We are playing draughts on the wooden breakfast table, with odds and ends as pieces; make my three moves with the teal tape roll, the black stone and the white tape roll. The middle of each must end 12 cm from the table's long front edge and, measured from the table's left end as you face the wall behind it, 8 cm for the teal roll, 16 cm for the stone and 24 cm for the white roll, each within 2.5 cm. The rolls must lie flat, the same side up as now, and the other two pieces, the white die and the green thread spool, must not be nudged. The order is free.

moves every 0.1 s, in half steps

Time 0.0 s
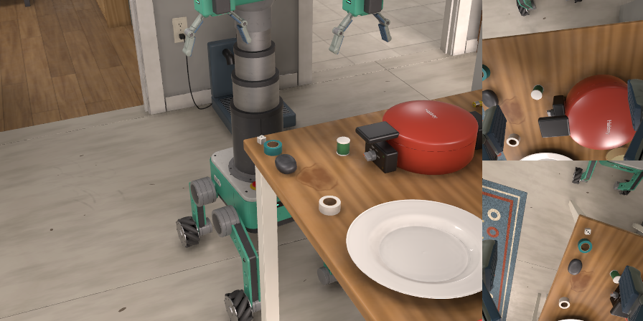C532 R481627573500600500591500542116e410533596 L560635586500600500591500542116e577530653

R501496502500500500460 L501498502
R512504499500500500460
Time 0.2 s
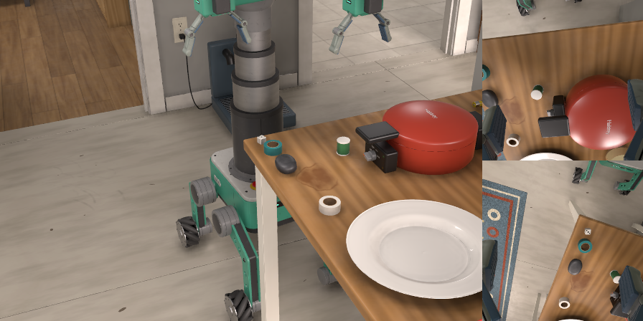C532 R481627573500600500591500542116e410533596 L560635586500600500591500542116e577530653

R526516496500500500460
R546534489
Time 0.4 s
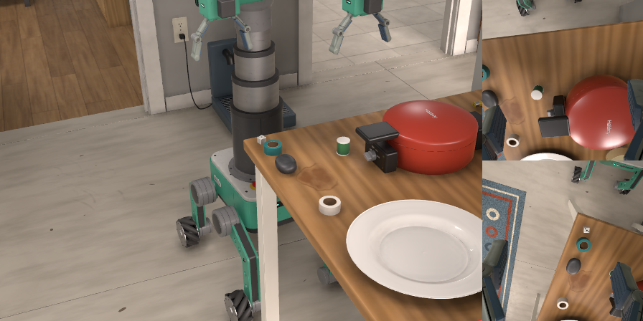C532 R484629572500600500591500542104e413533594 L560635586500600500591500542116e577530653

R564552483500502500460 L502496503
R572566480500502500480e591528452
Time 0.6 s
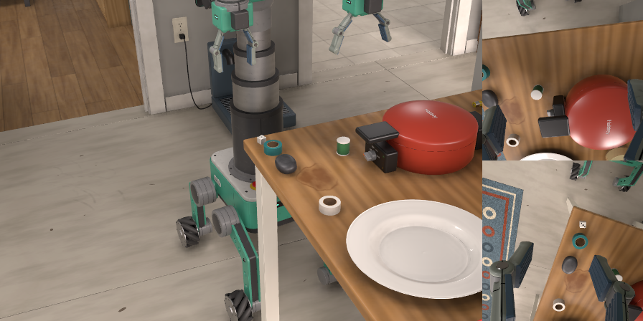C532 R490634570499600501591500542064e422534590 L560635586500600500591500542116e577530653

R570572481e589538453
R563578484e584544456
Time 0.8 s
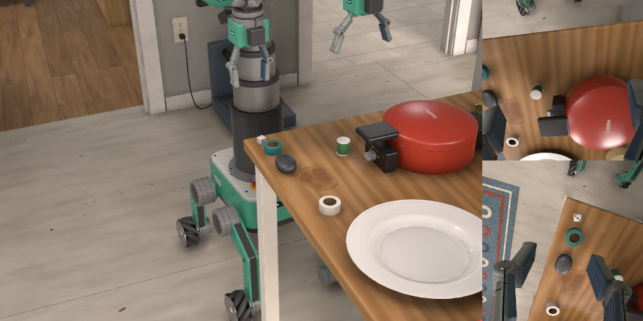C532 R499644567499600501591500541058e432538585 L560635586500600500591500542116e577530653

R555584487e580550460
R546590489e575554463
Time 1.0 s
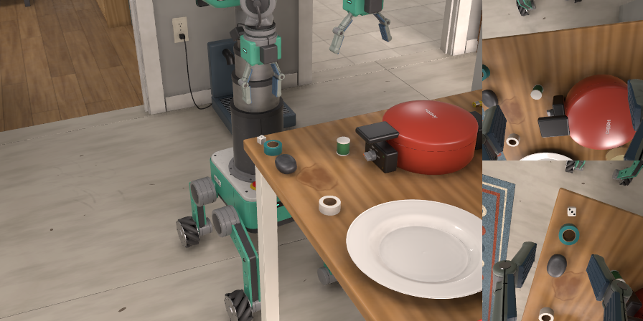C532 R505654566499600501591500541058e441543581 L560635586500600500591500542116e577530653

R533594491e567558466 L500498503
R521582495497502500500e550552474
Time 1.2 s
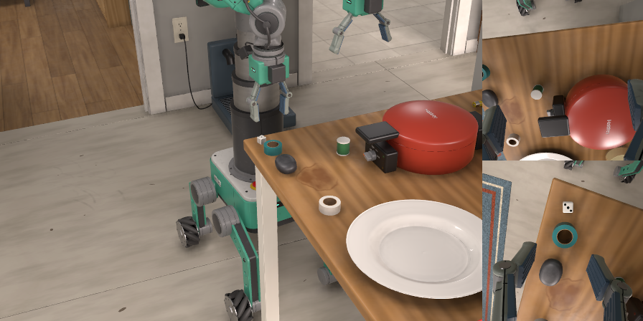C532 R508664565499600501591500541058e448548577 L560635586500600500591500542116e577530653

R510564500
R504536502
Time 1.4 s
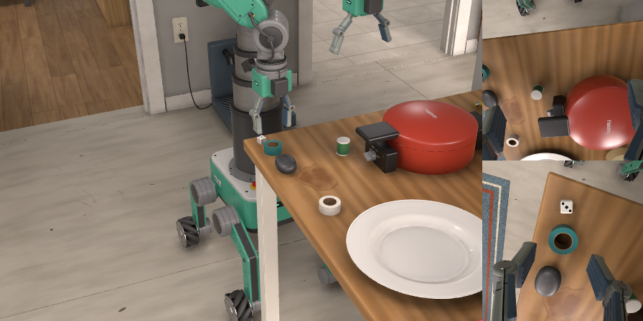C532 R509671564499600501591501541058e453553576 L560635586500600500591500542116e577530653

R501512502499500498500
hold
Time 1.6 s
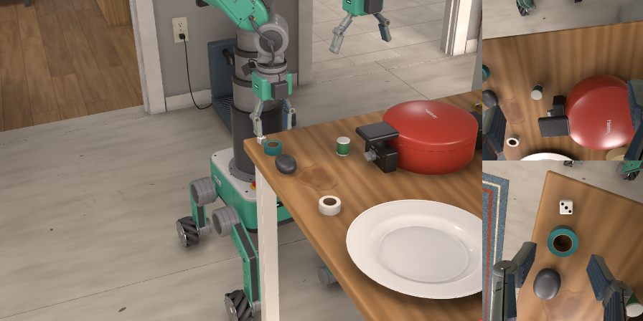C532 R509671564500600500591500541058e454554575 L560635586500600500591500542116e577530653

hold
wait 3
R501494504
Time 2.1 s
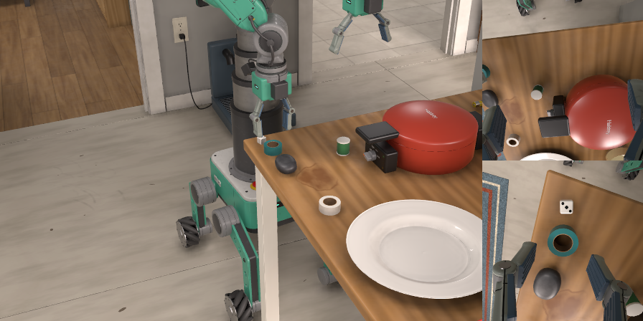C532 R509671564500600500591500541058e453554575 L560635586500600500591500542116e577530653

hold
hold
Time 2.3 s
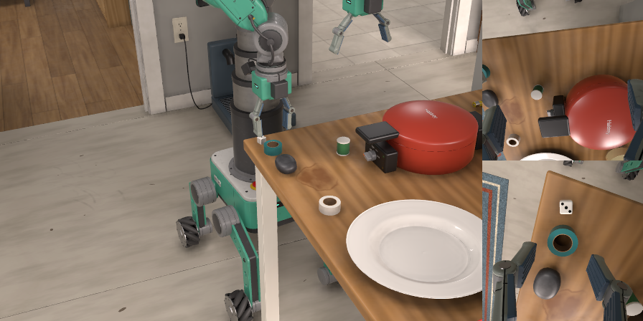C532 R509671564500600500591500541058e453553575 L560635586500600500591500542116e577530653

R501496504
hold
R501498502
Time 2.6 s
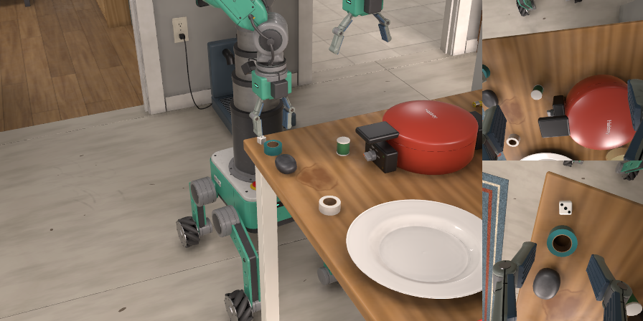C532 R509671565500600500591500541058e453553575 L560635586500600500591500542116e577530653

R501508502
R500522503
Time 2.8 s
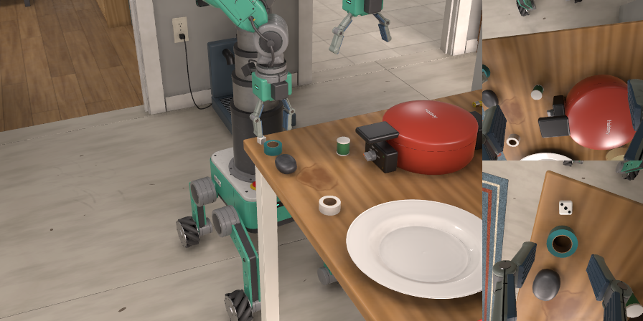C532 R509672564500600500591500541058e454554575 L560635586500600500591500542116e577530653

R500536503
R500544503
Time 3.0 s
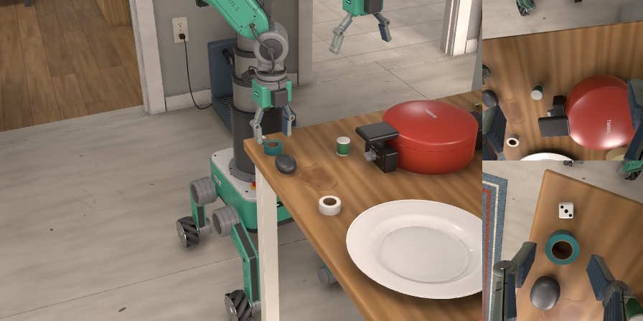C532 R509677565500600500591500541058e456556574 L560635586500600500591500542116e577530653

R500538503
R501526502
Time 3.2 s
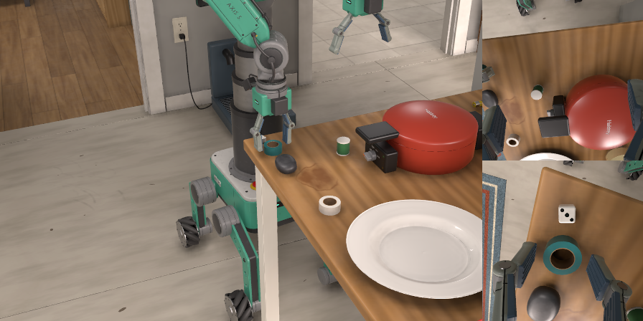C532 R509681565500600500591500541058e458559574 L560635586500600500591500542116e577530653

R501512502
hold
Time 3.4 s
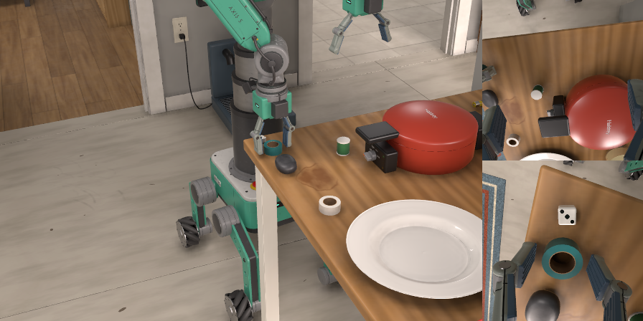C532 R509683564500600500591500541058e459560573 L560635586500600500591500542116e577530653

hold
R500496503500500500470
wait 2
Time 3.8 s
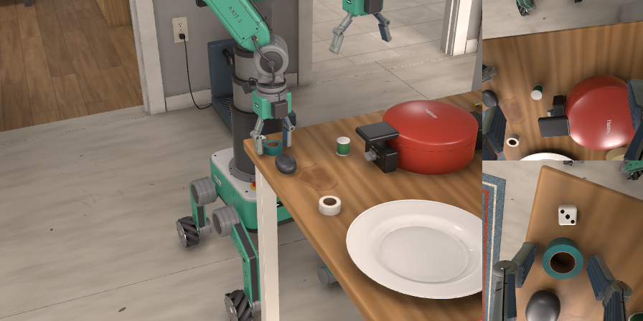C532 R509683564500600500591500541058e459560573 L560635586500600500591500542116e577530653

hold
hold
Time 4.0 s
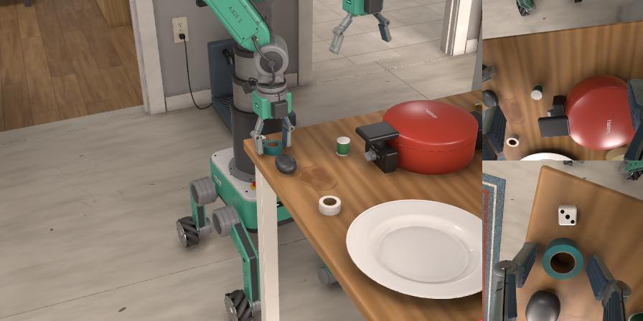C532 R509683564500600500591500541049e459560573 L560635586500600500591500542116e577530653

hold
hold
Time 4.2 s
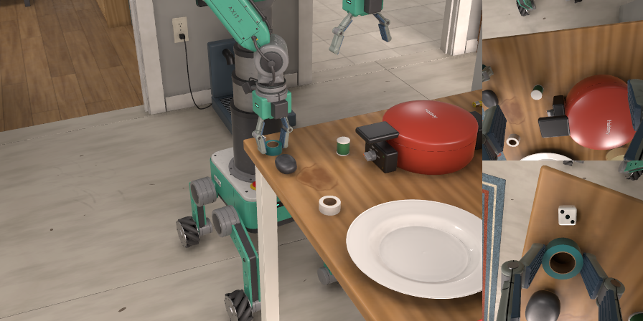C532 R509683564500600500591500541041e459560573 L560635586500600500591500542116e577530653

hold
R502494503
R502482503e489498498
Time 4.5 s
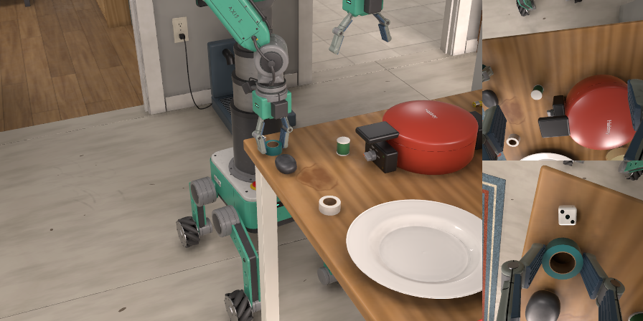C532 R509683564500600500591500541041e459560573 L560635586500600500591500542116e577530653

R505466504e486490501
R525460511e499488506
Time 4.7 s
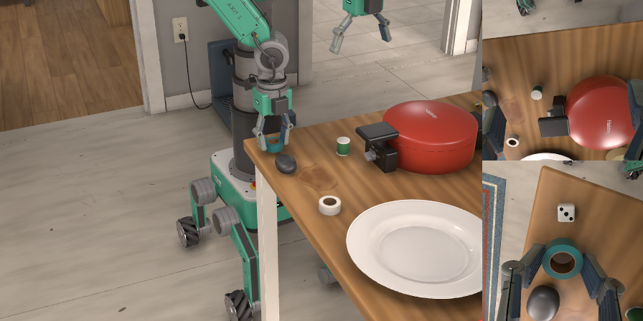C532 R509679565500600500591500541041e458558574 L560635586500600500591500542116e577530653

R551462520e524492510
R569476524e545504512
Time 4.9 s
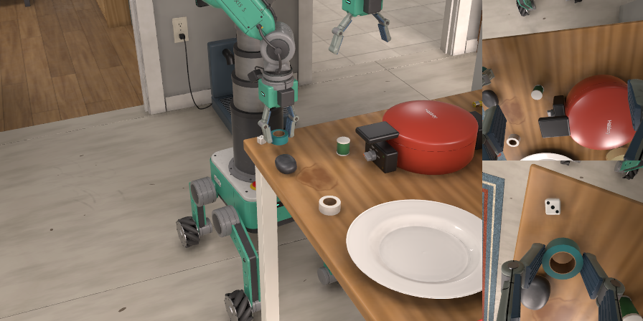C532 R513677566500600500591500541041e460557575 L559635586500600500591500542116e577530653

R576492527e553516509
R559508524
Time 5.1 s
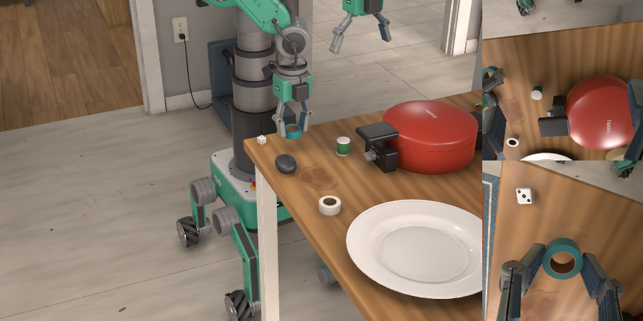C532 R522675569499600500591501541041e466558576 L560635586500600500591500542116e577530653

R537512513
R515508507
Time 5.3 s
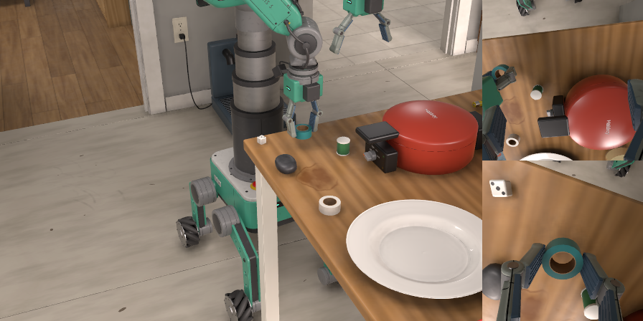C532 R526676570499600500591501541041e470560577 L560635586500600500591500542116e577530653

hold
R500498503499500498500
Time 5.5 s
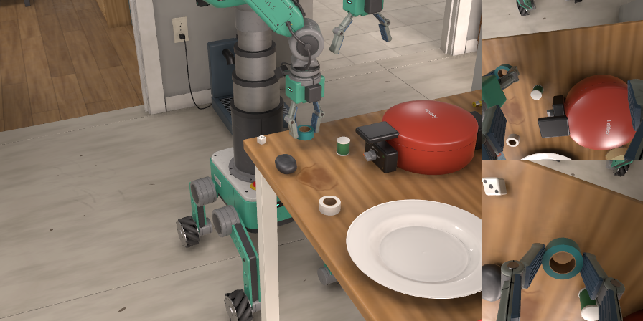C532 R527677570499600500591500541041e470560577 L560635586500600500591500542116e577530653

hold
hold
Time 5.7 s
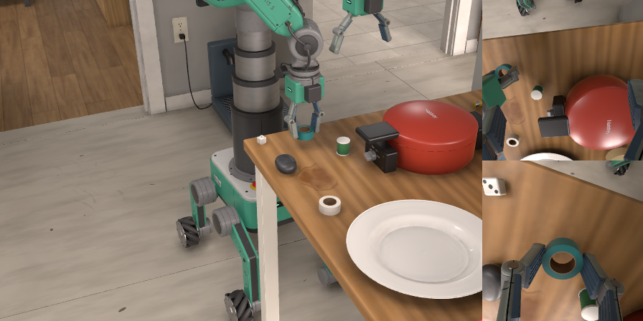C532 R527677570500600500591500541041e470560577 L560635586500600500591500542116e577530653

R500516500
R500532500
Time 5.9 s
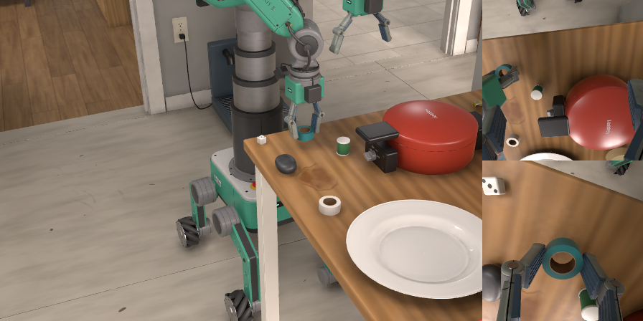C532 R527677570500600500591500541041e471561577 L560635586500600500591500542116e577530653

R498528501
R501512502500500500517
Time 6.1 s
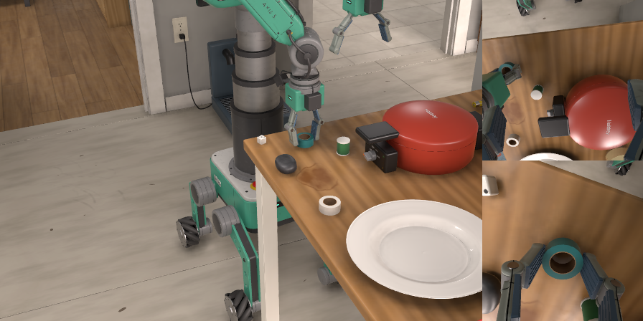C532 R527682570500600500591500541041e472563576 L560635586500600500591500542116e577530653

R500502503
hold
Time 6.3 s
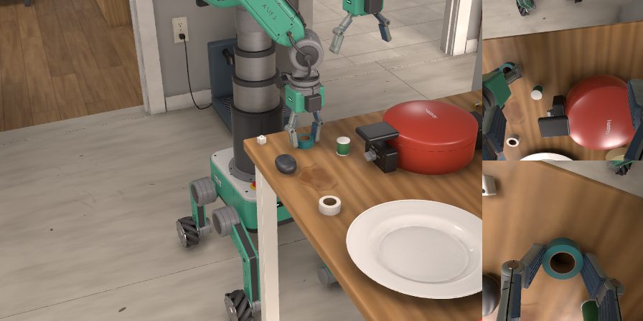C532 R527683570500600500591500541044e473564576 L560635586500600500591500542116e577530653

hold
R500496503
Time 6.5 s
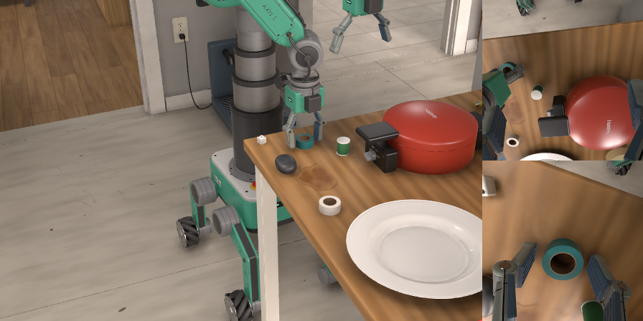C532 R527683570500600500591500541058e473564576 L560635586500600500591500542116e577530653

R500480503
R499462498
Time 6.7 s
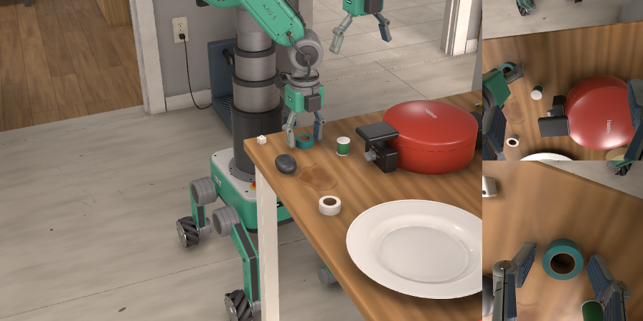C532 R527682570500600500591500541058e472563576 L560635586500600500591500542116e577530653

R493446487500504500500e468478496
R486440471500510500500e455480493
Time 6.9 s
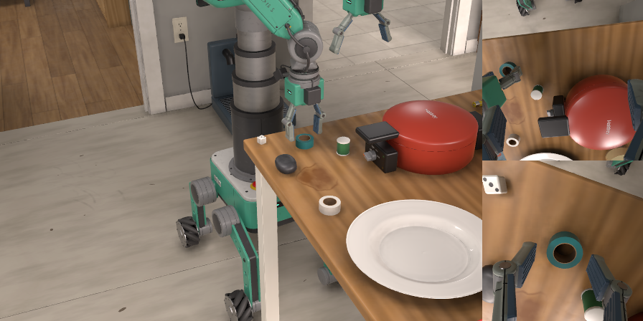C532 R527676569500600500592500540058e469560577 L560635586500600500591500542116e577530653

R474458447500512500500e453494487
R465482427500514500500e456512480
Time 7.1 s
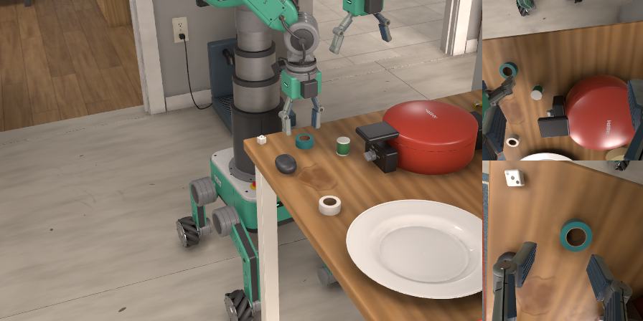C532 R524671563500600500594500535058e464558576 L560635586500600500591500542116e577530653

R460496420500514500500e458524476
R462498424500512500500e463526480
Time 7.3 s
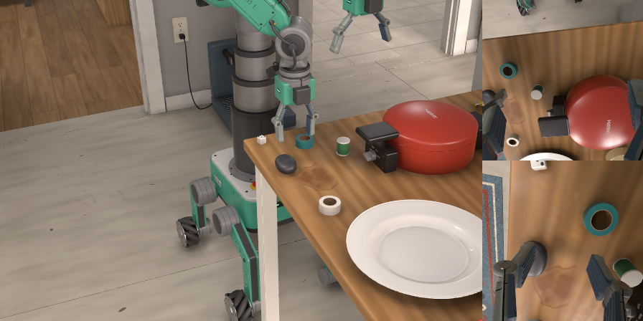C532 R520671555500600500595500530058e459560573 L560635586500600500591500542116e577530653

R471498442498510501500e474522484
R480498462498506501500e485518489
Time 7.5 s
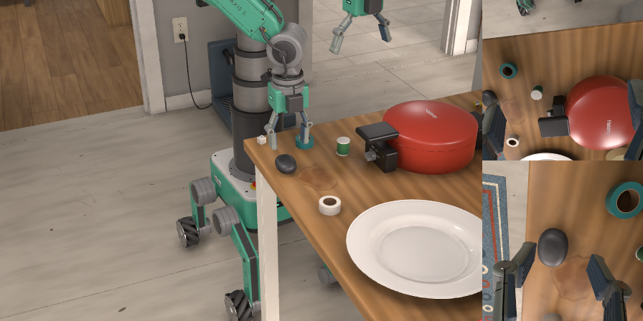C532 R516671548500600501596500527058e456562572 L560635586500600500591500542116e577530653

R492496481
hold
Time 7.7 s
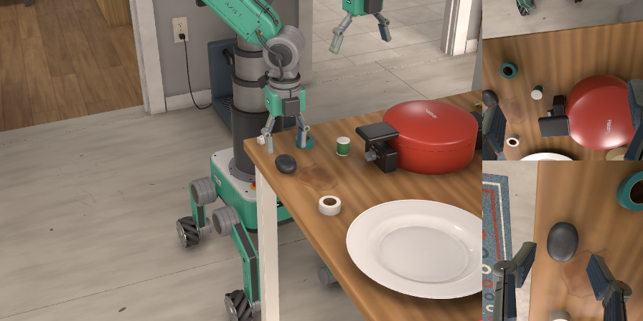C532 R515671545500600500597500526058e455563571 L560635586500600500591500542116e577530653

hold
hold
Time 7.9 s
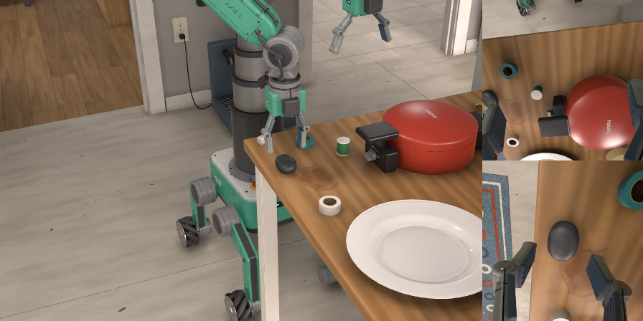C532 R515671545500600500597500526058e455563571 L560635586500600500591500542116e577530653

hold
R500508503500502500500
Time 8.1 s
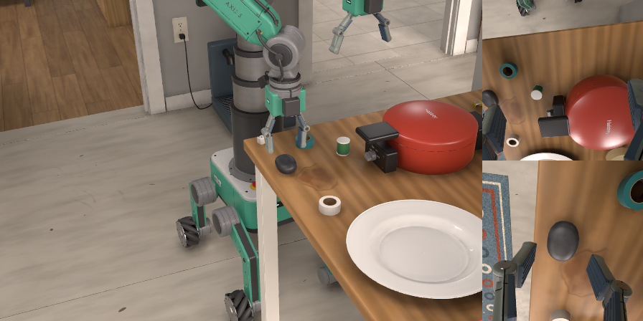C532 R515671545500600500597500526058e455563571 L560635586500600500591500542116e577530653

R500520503
R501534502500502500500
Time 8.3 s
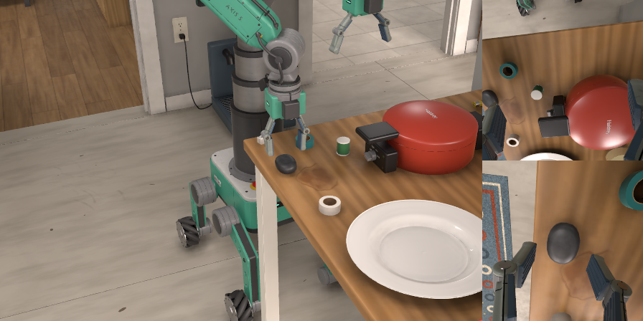C532 R515674545500600500597500525058e456564571 L560635586500600500591500542116e577530653

R501544502
R500540503
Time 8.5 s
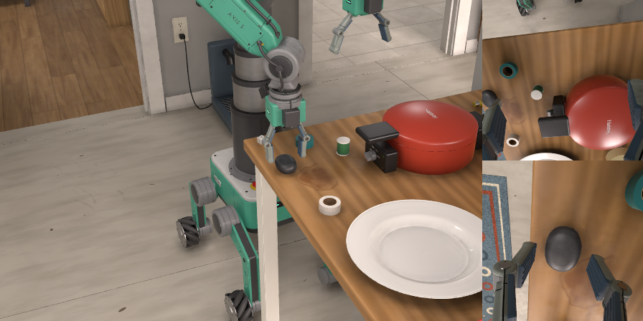C532 R515679545500600500597500524058e457567570 L560635586500600500591500542116e577530653

R500526503
R500510503
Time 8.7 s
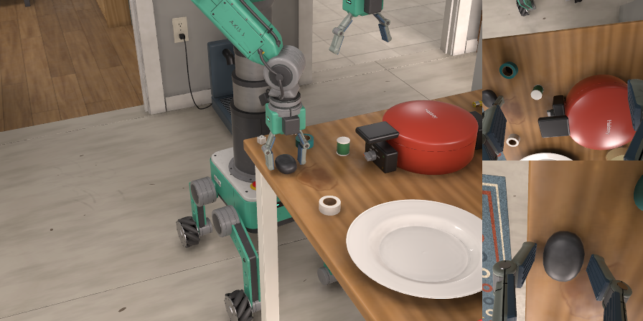C532 R515682545500600501597500524058e458569570 L560635586500600500591500542116e577530653

hold
hold
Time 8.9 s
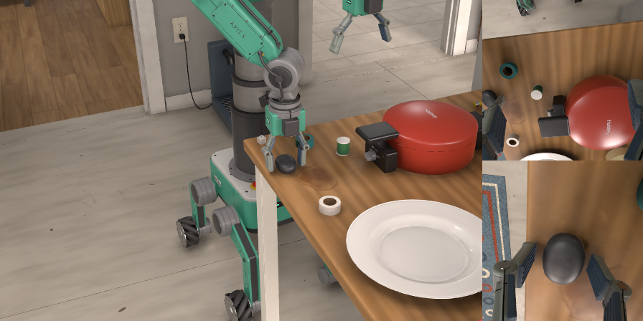C532 R515683545500600500597500524058e459569570 L560635586500600500591500542116e577530653

R501498502500500500470
hold
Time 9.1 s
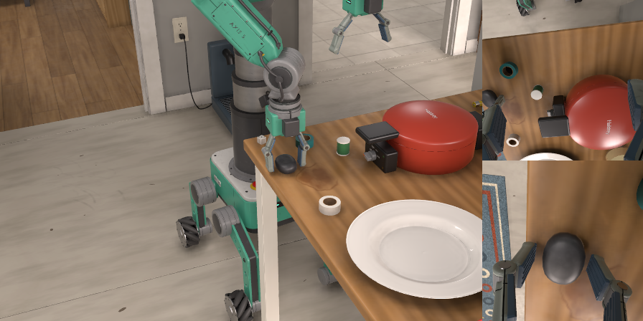C532 R515683545500600500597500524058e459569570 L560635586500600500591500542116e577530653

hold
hold
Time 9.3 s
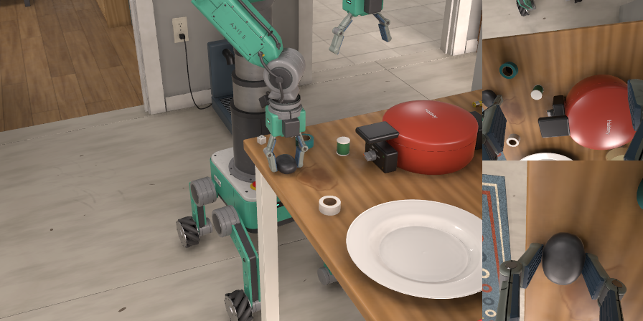C532 R515683545500600501597500524042e459570569 L560635586500600500591500542116e577530653

hold
hold
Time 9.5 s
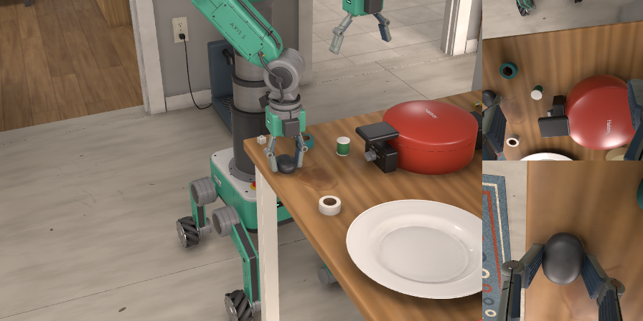C532 R515683545500600501597500524042e459570569 L560635586500600500591500542116e577530653

R500492503
R501480504498502501500
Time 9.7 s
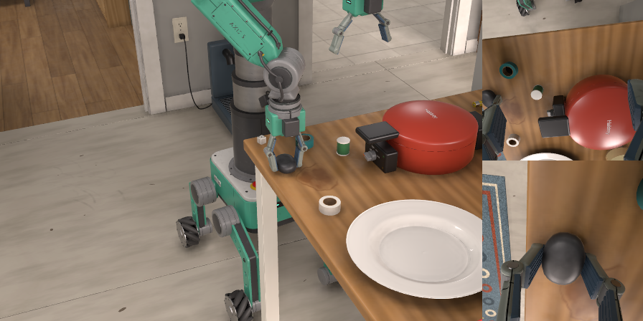C532 R515683545500600501597500524042e459569570 L560635586500600500591500542116e577530653

R505466504498504501500
R527458510500510500500e507488507
